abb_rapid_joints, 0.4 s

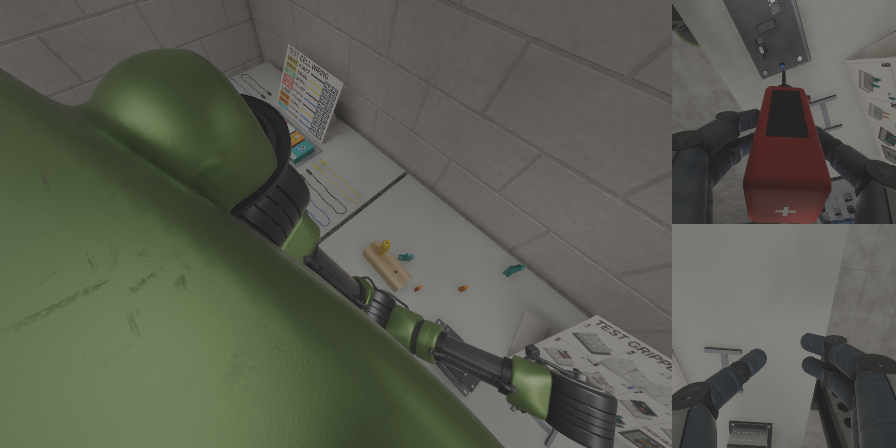R joints 78 19 94 42 -106 107, 250 -690 179, 0 0 -100, -99 -17 0, 30, tips 0 -24 146, 12 23 146, -12 23 146. L joints -68 28 93 -19 -81 -138, 321 -344 255, -7 -20 -98, 89 -45 3, 36, tips 0 27 144, 12 -26 146, -12 -26 146. Torso joints 724. Base. Camera 73 42 889, 29 33 -90, 75 -66 0
T_ROB_R: MoveAbsJ [78.3,19.1,94.2,42.1,-106.1,106.7], vmax, fine, tool0;
T_ROB_R: g_MoveTo 29.7;
T_ROB_R: Set_thumb [0.0,-24.1,145.7];
T_ROB_R: Set_index [11.5,22.8,146.4];
T_ROB_R: Set_middle [-11.5,22.8,146.4];
T_ROB_L: MoveAbsJ [-68.5,27.7,92.7,-19.0,-81.3,-138.0], vmax, fine, tool0;
T_ROB_L: g_MoveTo 35.9;
T_ROB_L: Set_thumb [0.0,27.1,144.4];
T_ROB_L: Set_index [11.5,-26.3,145.8];
T_ROB_L: Set_middle [-11.5,-25.6,145.6];
Set_torso [724.2];
Set_base [0.0,0.0,0.0];

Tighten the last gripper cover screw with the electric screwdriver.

T_ROB_R: MoveAbsJ [78.3,19.1,94.1,42.0,-106.1,106.7], vmax, fine, tool0;
T_ROB_R: g_MoveTo 30.5;
T_ROB_R: Set_thumb [0.0,-24.3,145.8];
T_ROB_R: Set_index [11.5,23.4,146.9];
T_ROB_R: Set_middle [-11.5,23.4,146.9];
T_ROB_L: MoveAbsJ [-70.4,24.6,95.3,-12.9,-78.1,-145.2], vmax, fine, tool0;
T_ROB_L: g_MoveTo 20.9;
T_ROB_L: Set_thumb [0.0,3.7,136.3];
T_ROB_L: Set_index [11.5,-6.5,140.2];
T_ROB_L: Set_middle [-11.5,-6.0,139.2];
